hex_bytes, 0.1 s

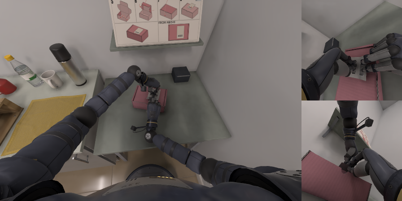R 8 571 422, 9 30 95, 5 -95 29, 0, tips 15 39 124, 24 50 126, 6 50 125, -10 43 56, -22 42 51. L 20 579 476, 0 100 0, -95 0 -32, 0, tips 14 -43 122, 24 -47 125, 5 -49 124, -10 -42 58, -22 -41 52. Base. Head -3 54. Camera 671, 0 81 59, 100 0 0

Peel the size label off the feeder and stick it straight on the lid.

800800800800800800FFF7FA7B381980782180780581A807800800800800800800800800800800800800FFF80080080080C7FB80080080080080080180D80680380E800800800800800
